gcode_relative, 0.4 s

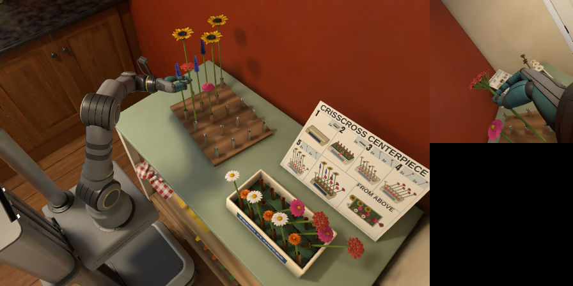R 515 111 297, 97 -26 -5, -25 -96 11, 0, tips 13 32 104, 14 47 105, 6 37 58. Base. Camera 51 -544 1017, 39 43 -81, 74 -68 -1

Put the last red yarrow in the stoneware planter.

G91 G1 X-1.4 Y-86.5 Z0.9 A5.6 B1.9 C-14.8 S0.0
